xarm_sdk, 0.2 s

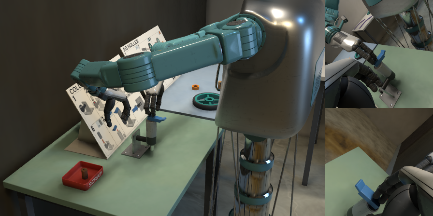R 366 111 182, 1 2 -100, -5 100 2, 32, tips 14 23 124, 21 70 125, 4 70 125. L 423 278 208, 0 0 -100, 30 96 0, 51, tips 15 -14 124, 21 -80 125, 4 -80 125. Base. Camera -300 1354 886, 41 -80 -44, -89 -45 -1
right.set_servo_cartesian([365.8, 111.0, 182.0, 178.6, 0.4, -177.4])
right.set_gripper_position(280)
right.move_thumb(14.5, 23.3, 124.4)
right.move_index(20.8, 69.8, 125.4)
right.move_middle(3.9, 69.9, 124.6)
left.set_servo_cartesian([423.4, 277.6, 207.5, 179.8, 0.1, 162.8])
left.set_gripper_position(452)
left.move_thumb(15.3, -13.9, 124.4)
left.move_index(21.4, -79.8, 125.1)
left.move_middle(4.2, -80.1, 125.4)
base.move(0.0, 0.0, 0.0)

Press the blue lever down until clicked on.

right.set_servo_cartesian([364.3, 106.8, 169.9, 180.0, -0.1, -177.4])
right.set_gripper_position(291)
right.move_thumb(14.6, 23.1, 124.4)
right.move_index(21.7, 70.9, 126.0)
right.move_middle(3.9, 71.0, 126.2)
left.set_servo_cartesian([424.1, 277.7, 207.4, 179.8, 0.0, 162.8])
left.set_gripper_position(457)
left.move_thumb(15.1, -14.0, 124.4)
left.move_index(21.4, -80.2, 125.6)
left.move_middle(3.7, -79.3, 125.3)
